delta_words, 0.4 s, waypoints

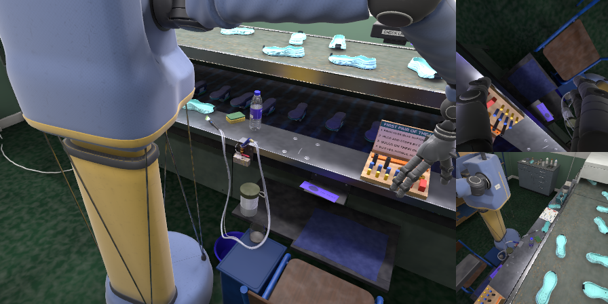R 620 612 752, 0 100 1, -97 0 -26, 152, tips 0 -92 177, 15 91 178, -15 91 178. Base. Camera 1562, 0 55 83, 100 -1 0

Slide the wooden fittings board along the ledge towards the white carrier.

R down 36 away 1t500500500i500499500m500500500 B500500500
